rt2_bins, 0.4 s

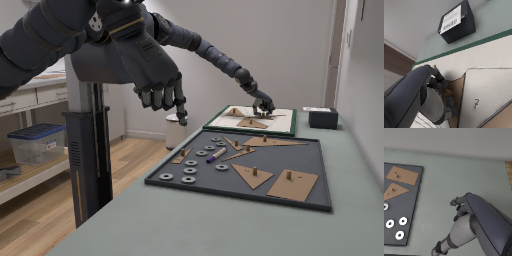R 426 -456 255, -26 48 -84, 88 -23 -41, 72, tips 15 -12 123, 15 106 124, 6 44 75, -10 40 66, -21 39 60. L 477 547 25, 2 3 -100, -85 -53 -3, 12, tips 17 -28 106, 17 -66 108, 7 -44 74, -10 -40 66, -22 -39 59. Base. Camera 687 -977 363, -34 90 -26, 94 35 0

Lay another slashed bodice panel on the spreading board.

0 128 128 128 128 128 128 64 128 128 128 128 128 128 128 128 128 128 128 128 128 128 128 129 117 149 128 128 120 223 128 128 128 128 128 128 128 128 128 128 128 128 128 128 128 128 128 128
